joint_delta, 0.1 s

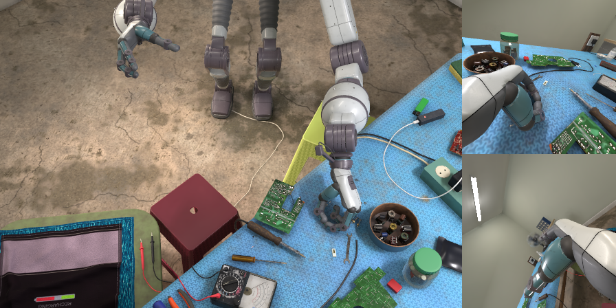R joints 40 25 6 139 20 -43 99, 689 -230 299, 68 73 5, 73 -68 12, 119, tips 21 -14 152, 30 130 154, 6 130 155. L joints 74 20 -17 79 12 -58 74, 1020 270 0, 48 -46 -75, -69 -72 -1, 0, tips 25 -46 133, 28 -66 135, 8 -53 89. Torso joints 266. Camera 1746 44 1397, -56 -3 -83, -6 100 0

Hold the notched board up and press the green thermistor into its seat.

L520506485494508463475501t500497499i500503499m500500496
